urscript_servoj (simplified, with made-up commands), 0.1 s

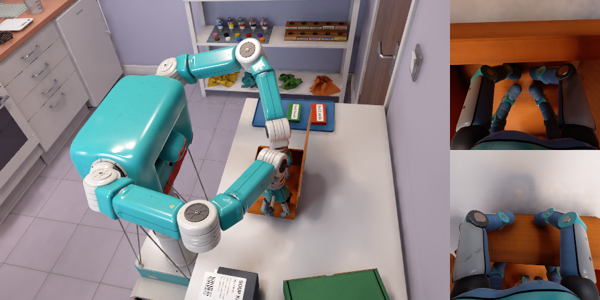R joints 92 38 -82 90 91 -82 -65, 498 -102 32, 8 -3 -100, -70 71 -7, 38, tips 0 -27 121, 25 0 121, 0 25 121, -24 0 120. L joints 107 31 -105 86 -71 64 113, 483 62 11, 4 1 -100, 72 69 3, 20, tips 0 17 120, 16 0 119, 0 -16 119, -17 0 120. Torso joints 381. Base. Camera 592 -751 973, -25 66 -71, 96 24 -11
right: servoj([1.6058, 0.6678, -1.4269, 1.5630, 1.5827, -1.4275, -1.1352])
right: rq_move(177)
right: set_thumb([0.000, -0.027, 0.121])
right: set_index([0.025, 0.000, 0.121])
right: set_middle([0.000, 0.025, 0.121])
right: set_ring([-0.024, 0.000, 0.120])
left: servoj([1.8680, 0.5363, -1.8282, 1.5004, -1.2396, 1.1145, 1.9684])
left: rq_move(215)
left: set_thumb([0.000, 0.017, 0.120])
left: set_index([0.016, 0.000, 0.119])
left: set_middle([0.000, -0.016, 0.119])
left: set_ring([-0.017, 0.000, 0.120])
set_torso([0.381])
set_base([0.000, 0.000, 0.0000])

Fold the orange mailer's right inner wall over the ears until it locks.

right: servoj([1.5988, 0.6704, -1.4303, 1.5467, 1.5797, -1.4270, -1.1488])
right: rq_move(215)
right: set_thumb([0.000, -0.024, 0.120])
right: set_index([0.018, 0.000, 0.119])
right: set_middle([0.000, 0.017, 0.118])
right: set_ring([-0.015, 0.000, 0.117])
left: servoj([1.8471, 0.5236, -1.8404, 1.4899, -1.2468, 1.1042, 1.9650])
left: rq_move(183)
left: set_thumb([0.000, 0.025, 0.123])
left: set_index([0.023, 0.000, 0.123])
left: set_middle([0.000, -0.024, 0.123])
left: set_ring([-0.023, 0.000, 0.123])
